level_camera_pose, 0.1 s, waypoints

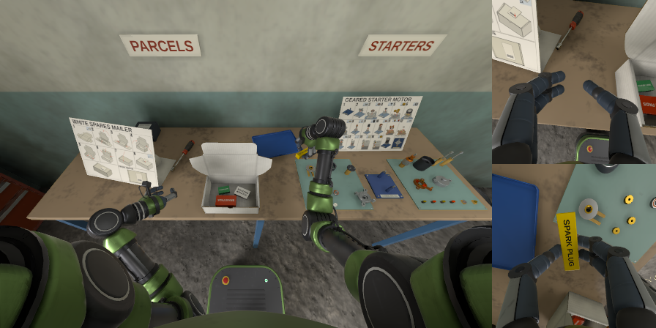R 279 603 522, 12 99 7, 53 0 -84, 19, tips 0 -24 145, 12 12 146, -12 12 146. L -330 603 319, -4 63 78, 100 2 3, 27, tips 0 23 145, 12 -21 146, -12 -22 146. Base. Head 0 53. Camera 1589, 0 80 60, 100 0 0
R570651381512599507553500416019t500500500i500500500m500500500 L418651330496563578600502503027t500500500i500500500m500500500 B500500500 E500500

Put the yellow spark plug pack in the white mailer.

R570651381512599508553500416004t500510497i500491496m500492497 L417651330496562579600502503026 B402542501 E500501
